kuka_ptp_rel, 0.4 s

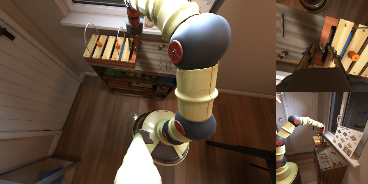R joints -28 10 23 74 0 73 -168, 570 285 114, 0 0 -100, -27 96 0, 45. Torso joints 19. Base. Camera 32 201 624, 36 4 -93, 12 -99 0

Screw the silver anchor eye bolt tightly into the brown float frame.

PTP_REL {A1 0.00, A2 0.02, A3 0.03, A4 0.02, A5 -0.03, A6 -0.03, A7 0.07}
GRIP(11.0)
